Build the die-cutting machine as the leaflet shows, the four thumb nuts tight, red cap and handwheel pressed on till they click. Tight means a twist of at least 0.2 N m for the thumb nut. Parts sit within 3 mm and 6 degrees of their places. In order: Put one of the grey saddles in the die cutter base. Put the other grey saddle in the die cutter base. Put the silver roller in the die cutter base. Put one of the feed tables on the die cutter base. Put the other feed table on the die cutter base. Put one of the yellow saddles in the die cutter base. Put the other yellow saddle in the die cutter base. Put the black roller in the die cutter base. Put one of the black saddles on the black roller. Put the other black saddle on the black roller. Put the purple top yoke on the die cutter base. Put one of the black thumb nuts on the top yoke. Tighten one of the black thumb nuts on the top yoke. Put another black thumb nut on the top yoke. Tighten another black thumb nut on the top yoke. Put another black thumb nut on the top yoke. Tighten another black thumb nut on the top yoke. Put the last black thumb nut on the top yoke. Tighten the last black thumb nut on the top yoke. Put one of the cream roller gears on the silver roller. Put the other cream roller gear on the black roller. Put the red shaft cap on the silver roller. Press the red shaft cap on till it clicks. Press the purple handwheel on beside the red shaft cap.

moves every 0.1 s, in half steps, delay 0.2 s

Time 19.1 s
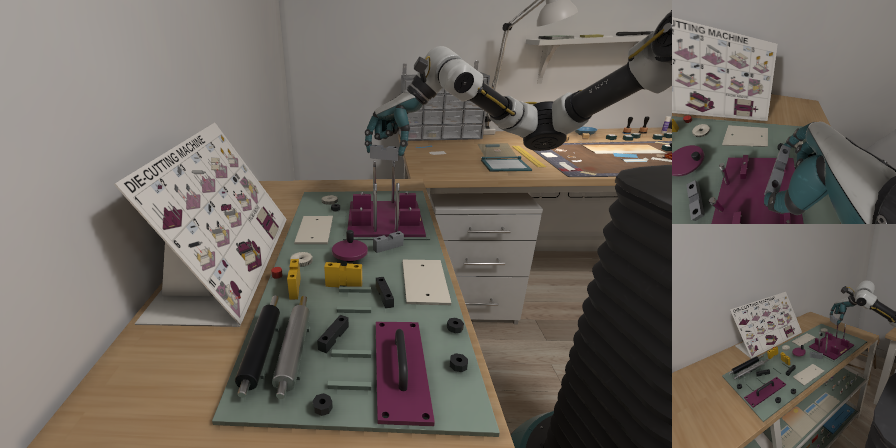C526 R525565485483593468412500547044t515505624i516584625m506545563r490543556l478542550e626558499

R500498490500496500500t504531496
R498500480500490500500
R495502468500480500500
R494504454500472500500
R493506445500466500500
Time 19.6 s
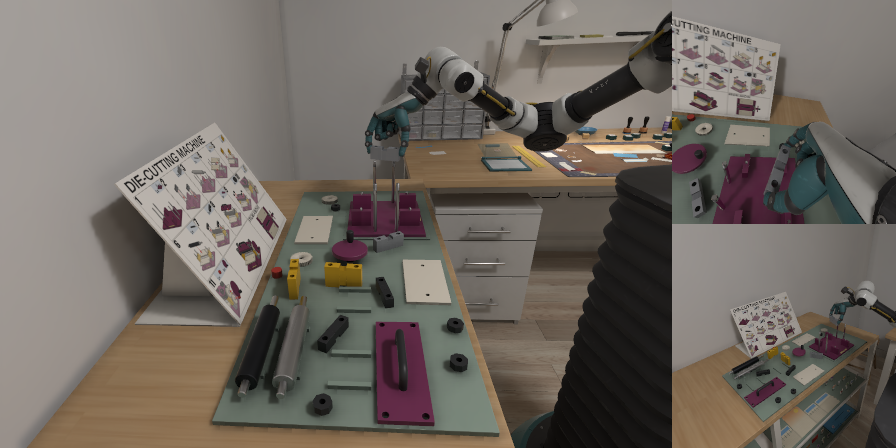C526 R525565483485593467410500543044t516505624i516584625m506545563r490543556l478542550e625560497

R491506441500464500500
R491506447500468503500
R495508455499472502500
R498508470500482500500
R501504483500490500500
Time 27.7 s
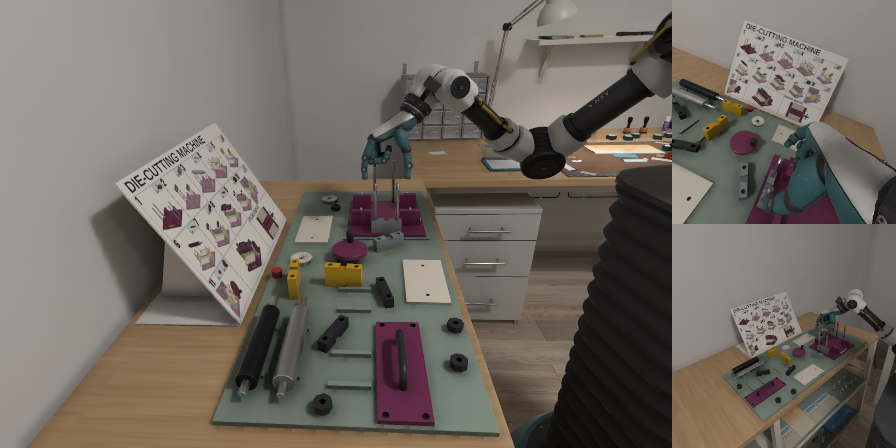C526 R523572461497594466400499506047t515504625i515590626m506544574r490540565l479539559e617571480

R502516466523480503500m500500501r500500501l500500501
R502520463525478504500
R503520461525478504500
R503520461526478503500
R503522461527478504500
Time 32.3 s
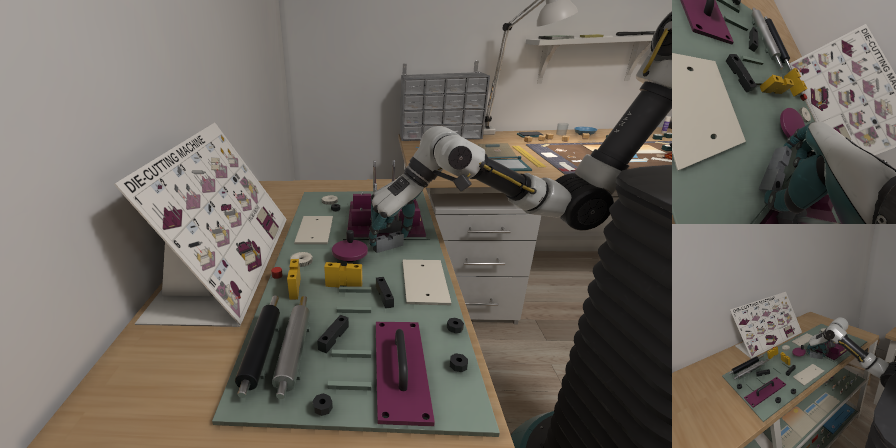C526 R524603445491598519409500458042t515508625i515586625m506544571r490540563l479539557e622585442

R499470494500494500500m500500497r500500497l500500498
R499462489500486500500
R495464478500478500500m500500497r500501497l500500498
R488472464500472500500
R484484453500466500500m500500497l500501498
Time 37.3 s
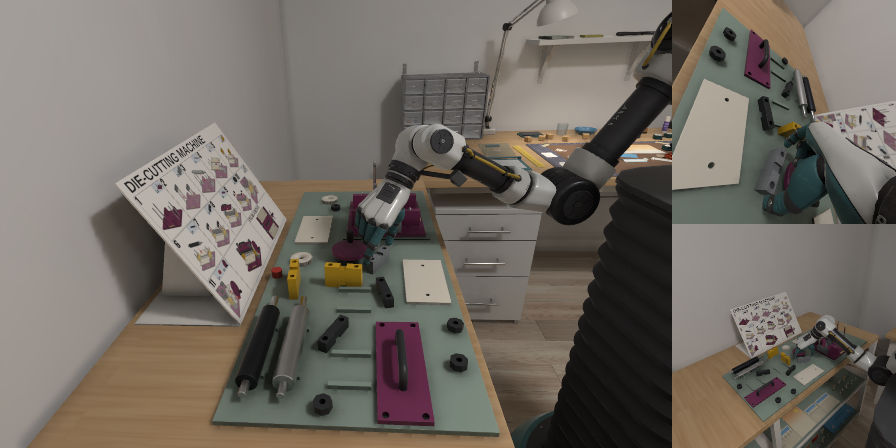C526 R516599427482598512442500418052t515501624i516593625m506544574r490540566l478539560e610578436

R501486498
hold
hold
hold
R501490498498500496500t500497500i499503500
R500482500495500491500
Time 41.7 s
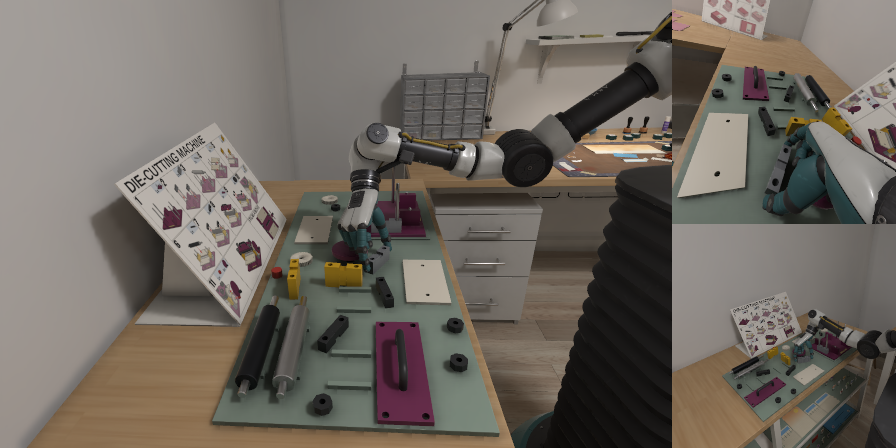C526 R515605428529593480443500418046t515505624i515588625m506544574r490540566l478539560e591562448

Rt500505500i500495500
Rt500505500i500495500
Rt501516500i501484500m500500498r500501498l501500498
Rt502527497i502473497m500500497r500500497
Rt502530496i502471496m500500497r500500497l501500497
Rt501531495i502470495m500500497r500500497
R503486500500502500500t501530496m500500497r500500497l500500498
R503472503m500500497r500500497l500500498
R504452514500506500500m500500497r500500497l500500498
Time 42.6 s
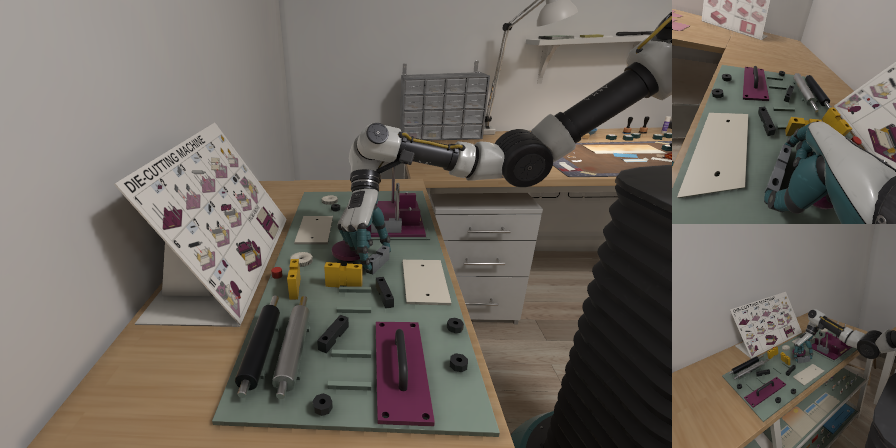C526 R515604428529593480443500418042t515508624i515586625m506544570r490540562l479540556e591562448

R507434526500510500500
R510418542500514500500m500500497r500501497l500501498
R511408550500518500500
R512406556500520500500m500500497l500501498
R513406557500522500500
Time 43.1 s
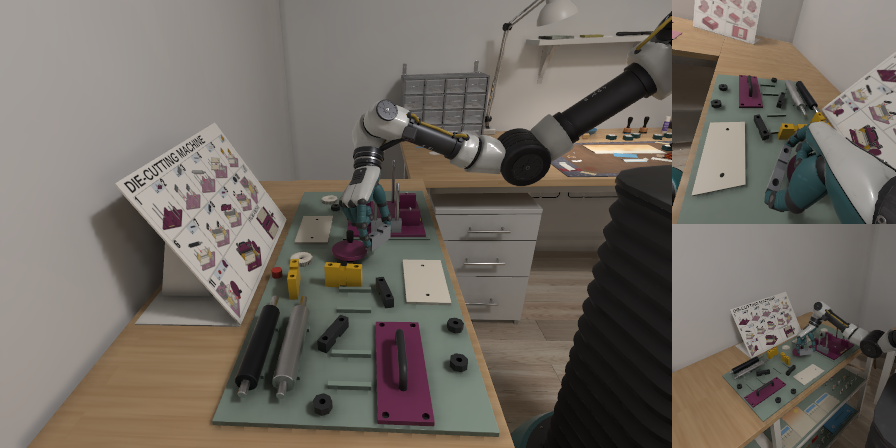C526 R516589435527594477436500423042t515507625i515586625m506544565r490541558l479540553e594562457

R513410557498522499500m500501498r499501499l500501499
R512414558500522497500
R512430568501526498500
R515450577500528500500r500502499
R518472589500532500500
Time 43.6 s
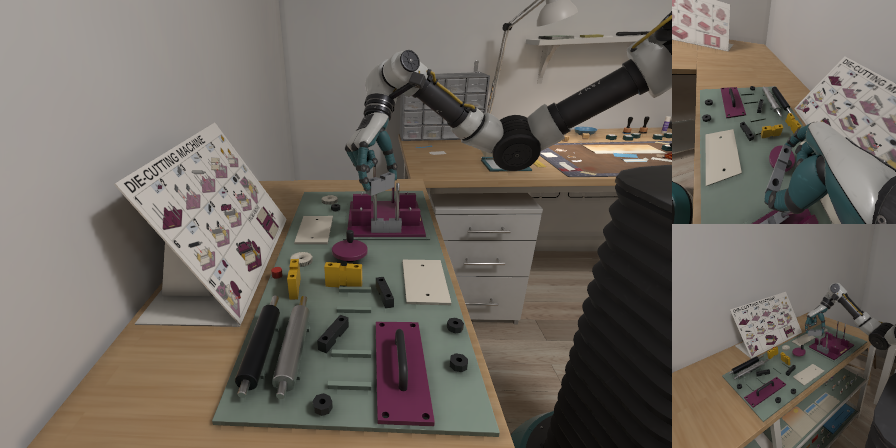C526 R519566451522593472422500438043t515507625i515586625m506545562r490542556l478542551e596557473

R520486596500536500500
R519496597500536500500
R519498597500536500500
R518504596500536500500
R519508595500536500500
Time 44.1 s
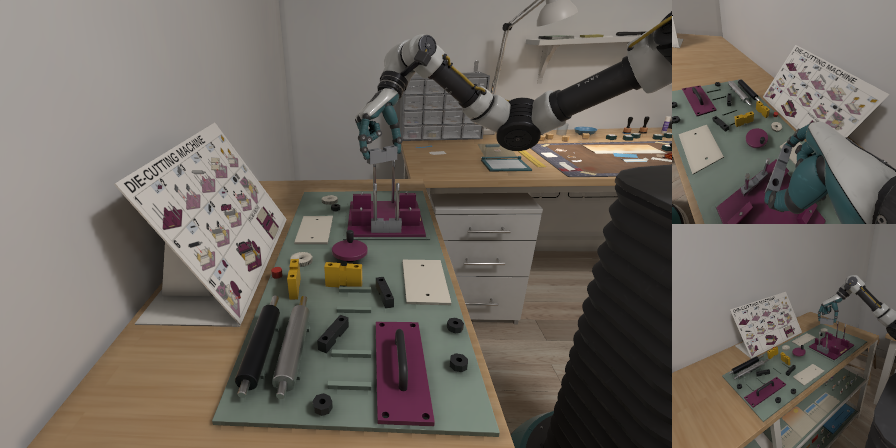C526 R523562475513593467406500465043t515507625i515586625m506545562r490543556l478542551e611552495

R519516597500538500500
R519520595500536500500
R517522581502530501500
R514520565502524501500
R509514540500516500500
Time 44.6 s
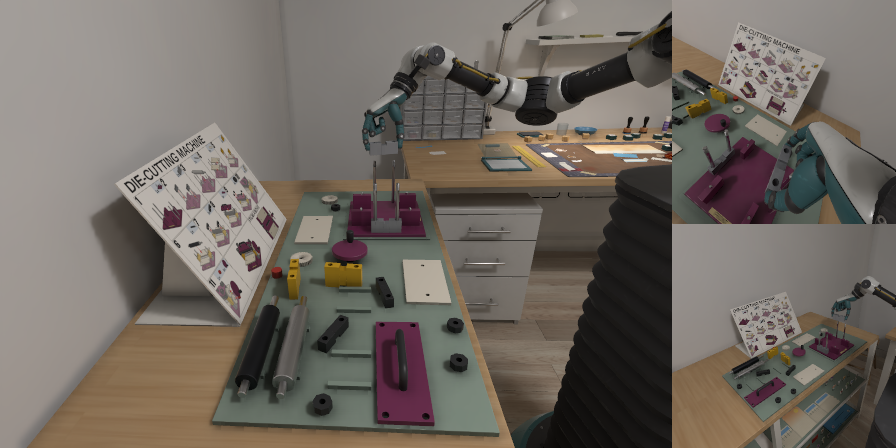C526 R526566501502593464400501497043t515507625i515586625m506545562r490543556l478542551e628541511

R505508519500510500500
R503502505
hold
hold
hold
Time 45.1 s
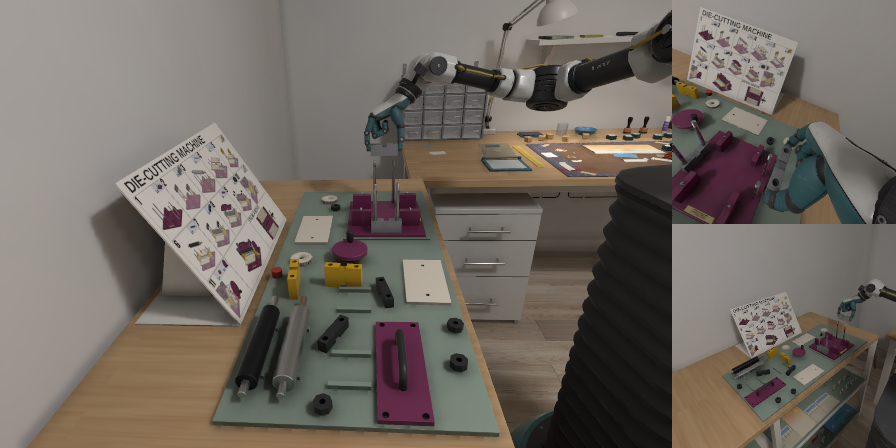C526 R528570509498593464400500508043t515507625i515586625m506545562r490543556l478542551e632538514

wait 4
Rt500530495
hold
hold
R500496490
R499498482
R498500473
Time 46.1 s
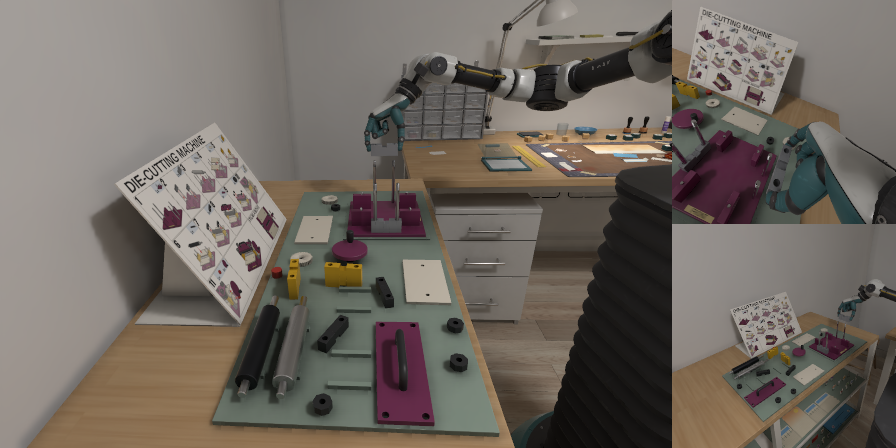C526 R527570509498593464400500508043t513507624i515586625m506545562r490543556l478542551e632538514

R498500470502498501500t503530496
R500500477
hold
R503500497
R501502498
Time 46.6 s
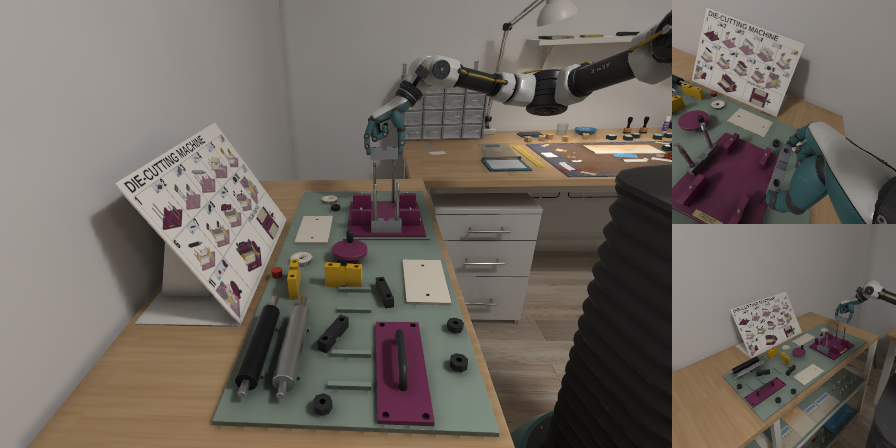C526 R527570503497594465400500507043t513507624i515586625m506545562r490543556l478542551e632541513

R501506498
R501506498
R503506497
R503506497
hold
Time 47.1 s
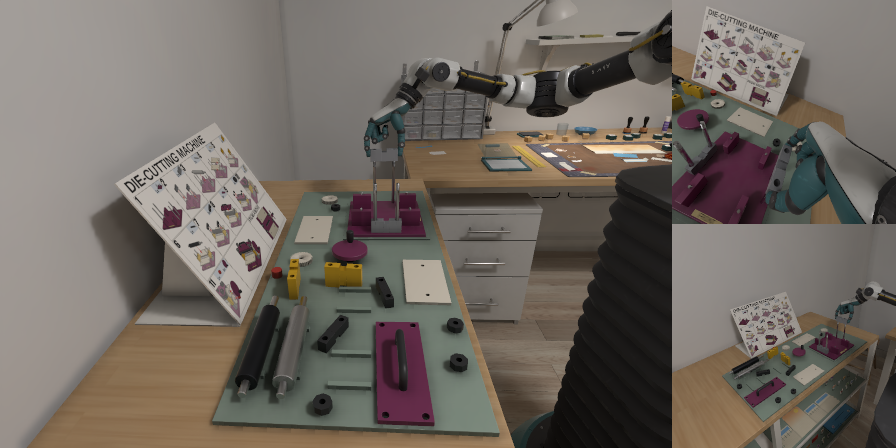C526 R527572504497594465400500507043t513507624i515586625m506545562r490543556l478542551e632541512

R501506496
R501506496
hold
hold
R501502496t503530496
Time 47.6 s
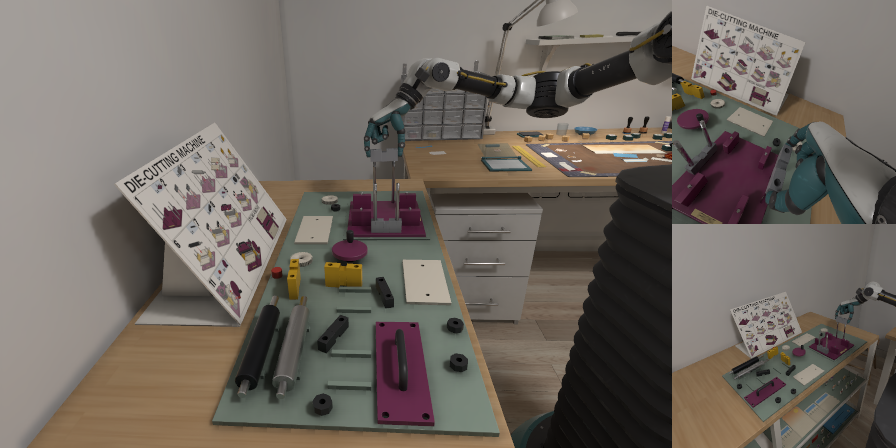C526 R527572504497594465400500507043t514507624i515586625m506545562r490543556l478542551e632542512

R501498496
R501492496
R503486497499500502500
R503484497
R503486497
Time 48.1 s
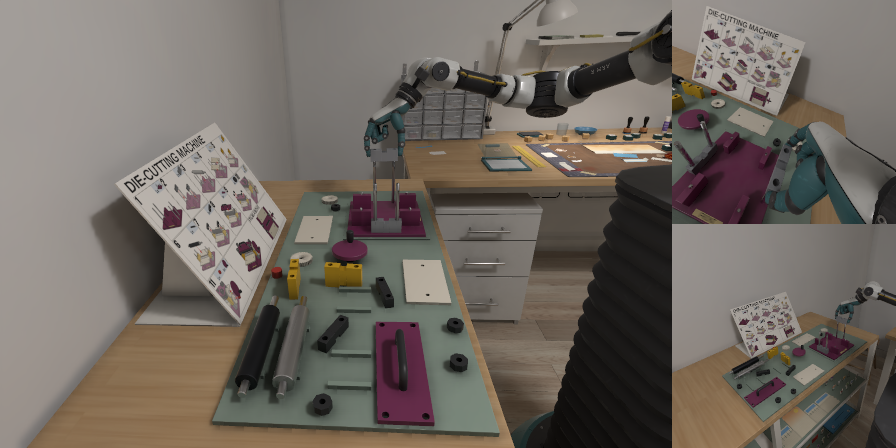C526 R527571504497593464400500507043t514507624i515586625m506545562r490543556l478542551e632541512

hold
R501494498
hold
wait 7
R501500498498502499500
R503504497
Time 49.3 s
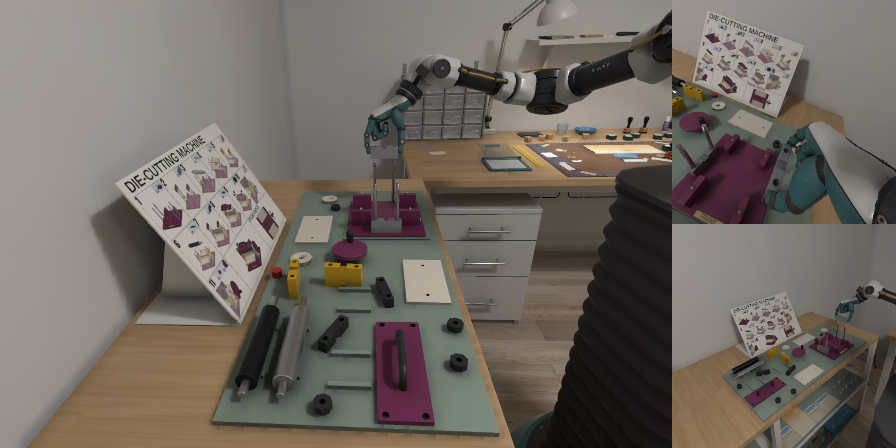C526 R527570504497593464400499507043t514507624i515586625m506545562r490543556l478542551e632540513

R503506497497502500500
R503506497
R501508498
R501506498
R501504498
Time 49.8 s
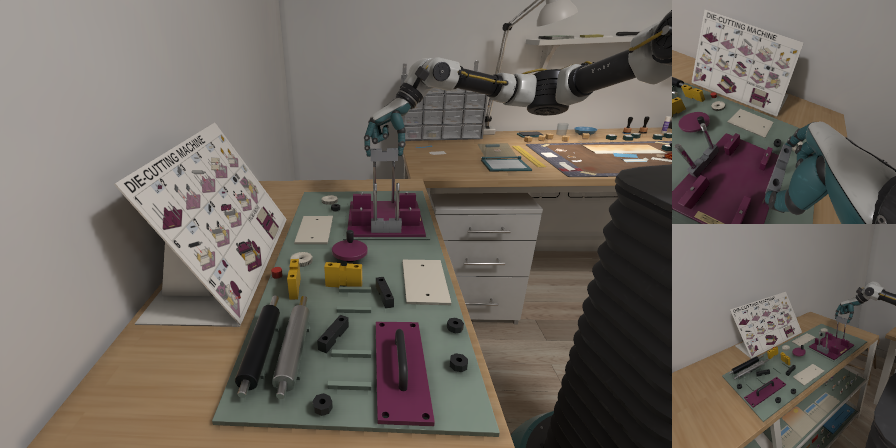C526 R527572503497593463400500508043t514507624i515586625m506545562r490543556l478542551e632541513

hold
hold
hold
R503504497
R503516497
R503532497
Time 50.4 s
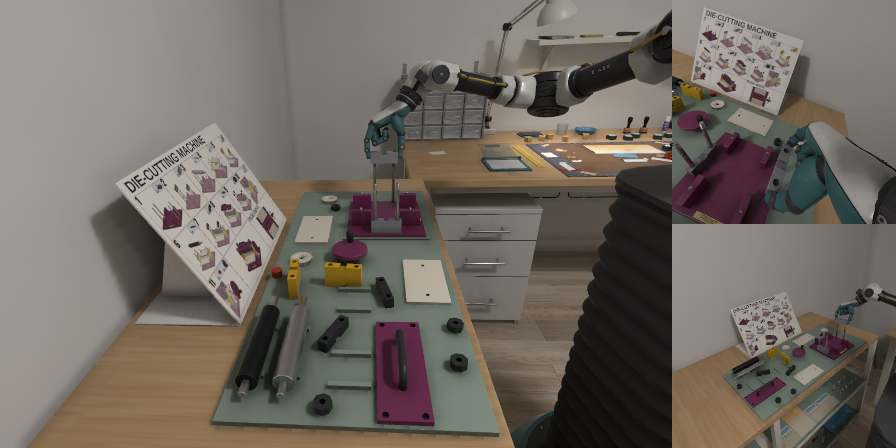C526 R527573503497593463400500508043t514507624i515586625m506545562r490543556l478542551e633542512

R501544498
R500550497
R501552498
R503554497
R503554497
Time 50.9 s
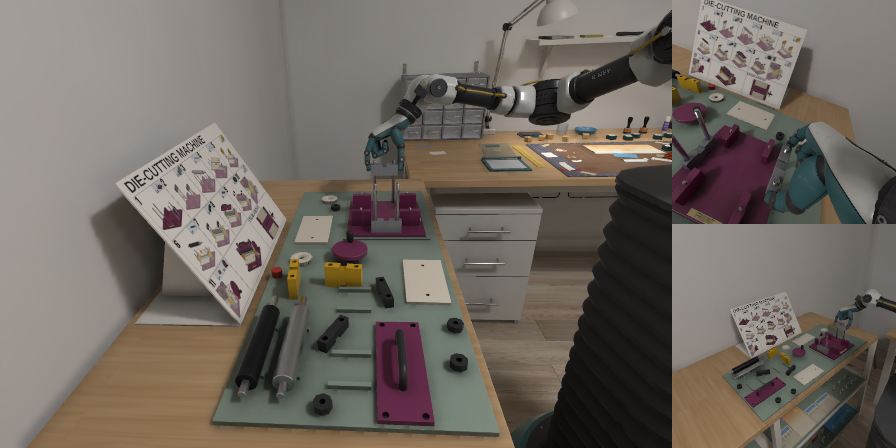C526 R527584503497593462400500508043t514507624i515586625m506545562r490543556l478542551e633549509

R501550498
R501546498
R501534498
R503522497
R501512498
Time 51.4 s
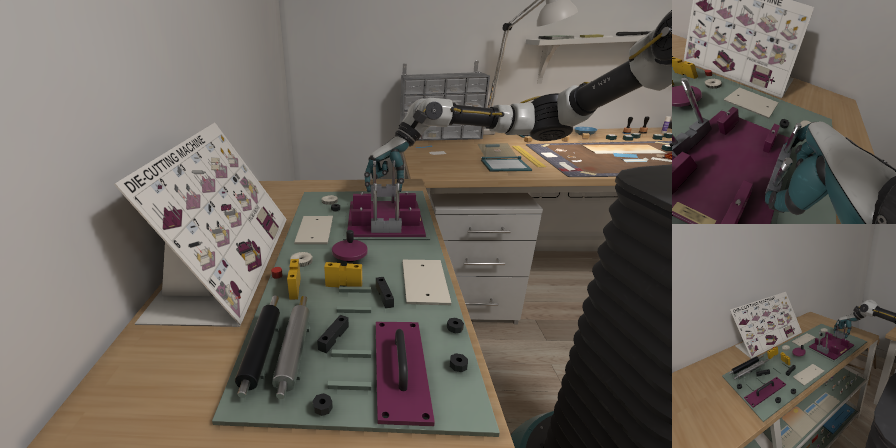C526 R527599503497593462400500508043t514507624i515586625m506545562r490543556l478542551e632556504

R501506498
hold
hold
Rt502523498i502477498
Rt501508500i501492500
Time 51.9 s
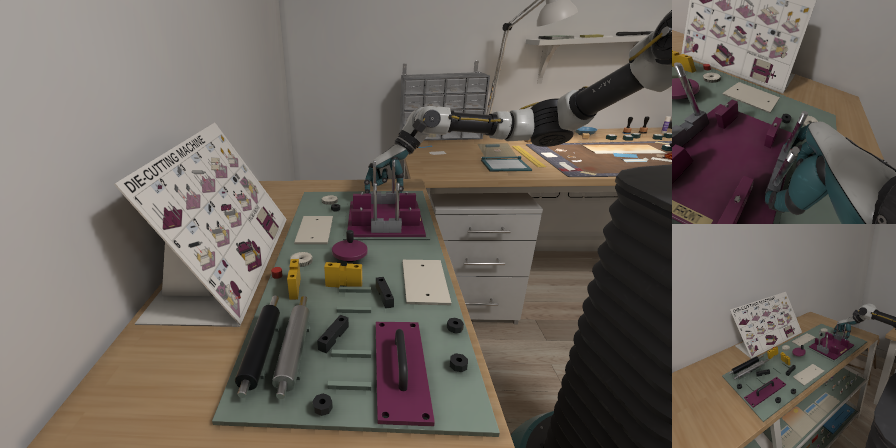C526 R527602503497593463400500508043t514507624i515586625m506545562r490543556l478542551e632557503

Rt500499500i500501500
Rt500497500i500503500
Rt500496500i500505500
Rt500493500i500507500m500499505r500498504l501498502
Rt500496500i500504500m500498507l500499503
Rm500499509r500498507l500498506
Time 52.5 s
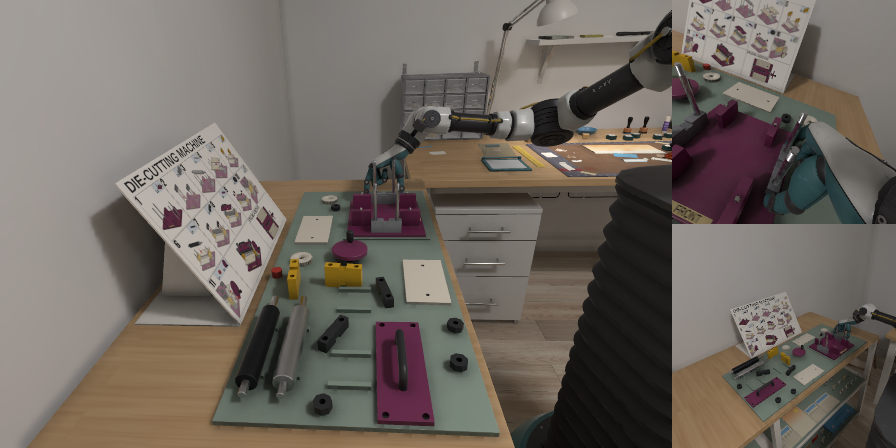C526 R527602503497593463400500508052t515501624i515592626m506544563r490542557l478541552e632557503

Rm500500506r500500504
R503490497m500500504r500500504l500500503
R503484497t500501500m500500502l501500502
R503472497r500500502
R501462498
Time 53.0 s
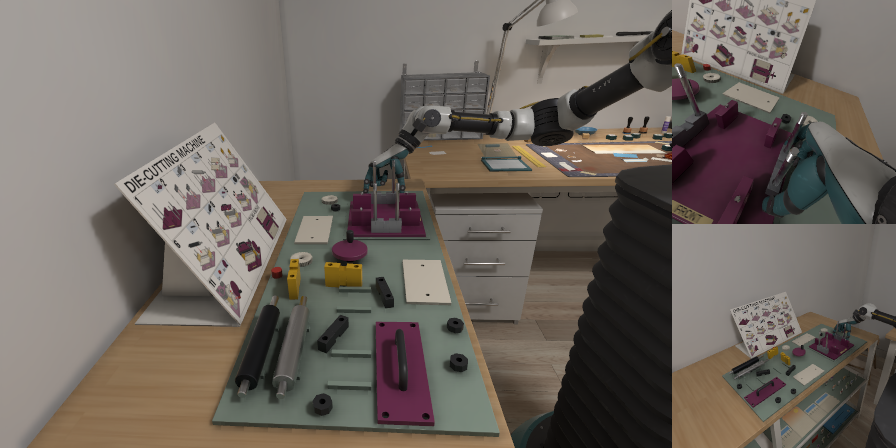C526 R527600503497593463400500508053t514500624i515593625m506543573r490541564l478540558e632557503

R501454498m500500501r500499501l500500501
R500454497r500499501
R501454498
R503454497
R503452497
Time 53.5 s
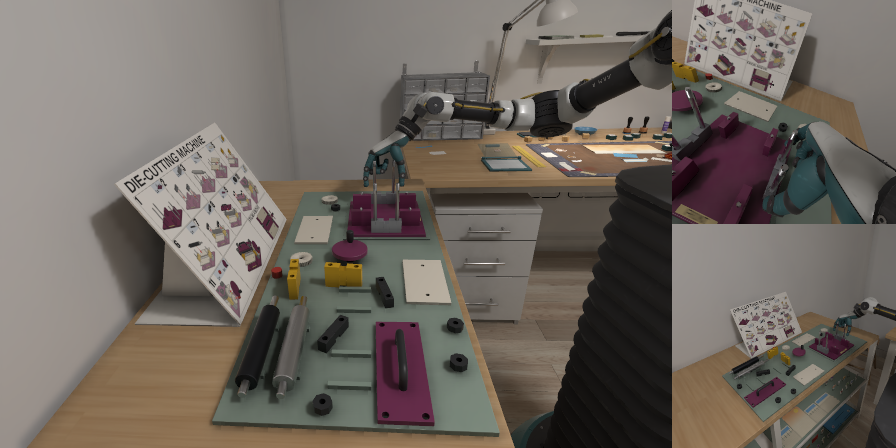C526 R527590503497593463400500508053t515501624i515593625m506543574r490540566l478539560e632551507

R503452497
R501452498
R501454498
R501456498
R501458498
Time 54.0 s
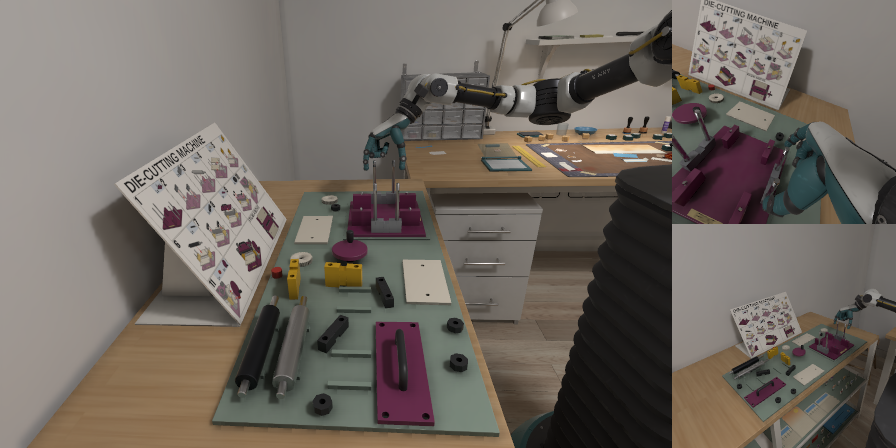C526 R527579503497593463400500508053t515501624i515593625m506543574r490540566l478539560e633545511

R503466497
R503474497
R501486498
hold
hold
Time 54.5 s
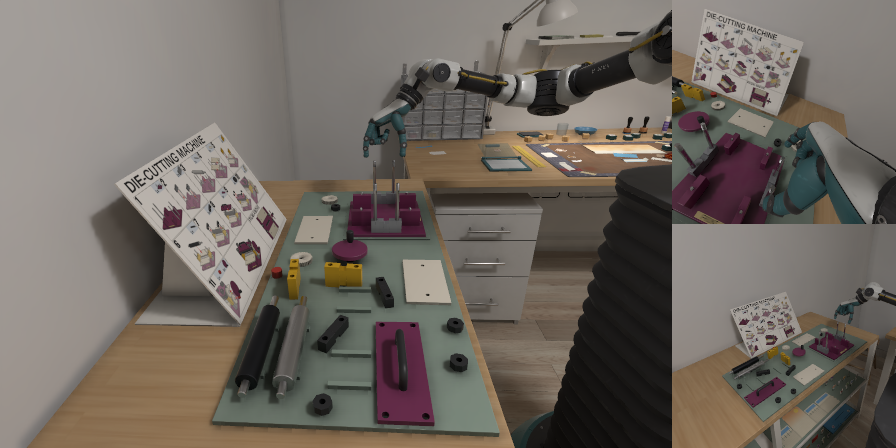C526 R527571503497593463400500508053t515501624i515593625m506543574r490540566l478539560e632541513

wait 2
Rt500498500i501502500m500500504
Rt500495500i504506500m499505522
Rt501491499i506509499m499528543
Rt501490499i506508499m500552543
Ri505506499m501554525
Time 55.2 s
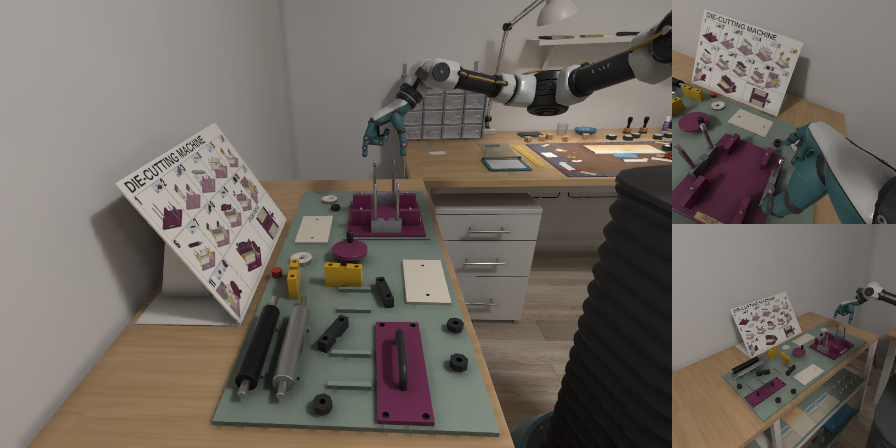C526 R527572503497593463400500508064t515495624i519600625m505550601r490540566l478539560e632541513

Rm501532505
Rt500499500m501516500
hold
B500500501
B500500508
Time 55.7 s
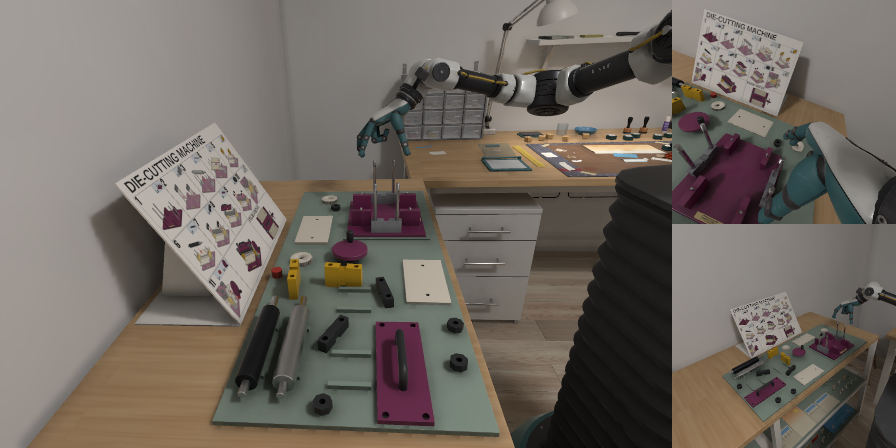C526 R527572503497593463400500508096t515488623i524606624m506606625r490540566l478539560e632541513

B500500521
B499500535
B499500549
B499500560
B499500569
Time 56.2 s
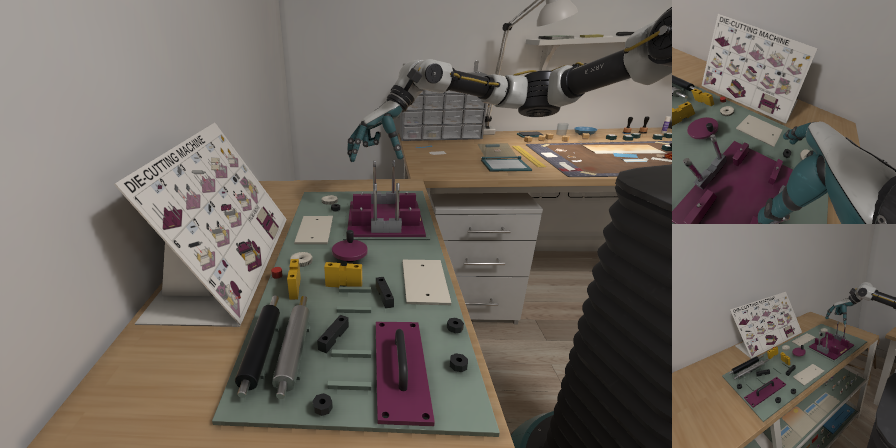C526 R517572490500593462400500498096t515488623i524606624m506607626r490540566l478539560e621541509

B499500572
B499499575
B499499572
B499500566
B499500557
